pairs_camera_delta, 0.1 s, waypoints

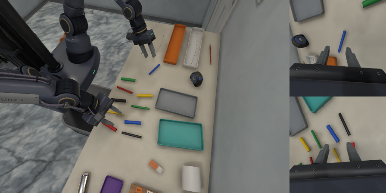R -126 88 588, 46 44 77, -55 83 -14, 46. L 27 -223 752, 36 71 61, -76 -16 64, 42. Camera 662, -1 -47 -88

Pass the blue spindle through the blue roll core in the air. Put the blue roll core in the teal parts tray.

R: position x=+7 y=+5 z=+22 rotation rx=-9.6 ry=-9.4 rz=-14.7 | L: position x=+5 y=+12 z=+21 rotation rx=+9.1 ry=+2.0 rz=+0.5
